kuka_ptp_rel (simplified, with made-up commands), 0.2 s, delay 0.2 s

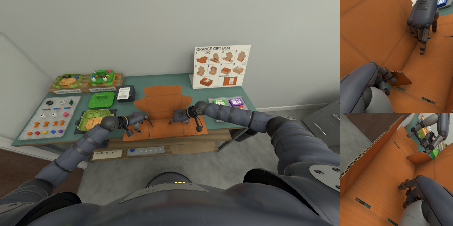R joints 47 43 -79 96 73 -39 -46, 478 -100 13, 22 -2 -98, 6 100 -1, 71, tips 16 -11 122, 15 106 124, 6 44 74, -10 40 66, -21 39 60. L joints 15 41 -39 109 48 -48 0, 462 118 50, 1 -19 -98, -75 65 -14, 48, tips 15 -3 125, 14 -89 126, 6 -44 74, -10 -40 66, -22 -39 60. Torso joints 770. Base. Head -6 56. Camera 118 -6 669, 56 -6 -83, -10 -99 0

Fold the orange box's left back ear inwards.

R: GRIP(56.4)
L: PTP_REL {A1 1.42, A2 -3.22, A3 -1.02, A4 -1.49, A5 -4.91, A6 -1.52, A7 1.03}
L: GRIP(49.0)
